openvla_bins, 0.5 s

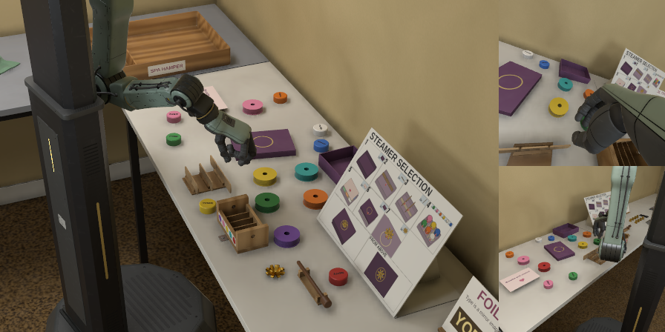R -41 -24 2328, -1 78 63, 99 7 -7, 20, tips 19 37 148, 31 76 150, 8 76 150, -13 48 80. Base. Camera 1390, 0 -83 -55

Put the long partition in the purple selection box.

110 131 158 115 72 86 43 128 128 128 128 128 128 128 128 128 128 128 128 128 128 128
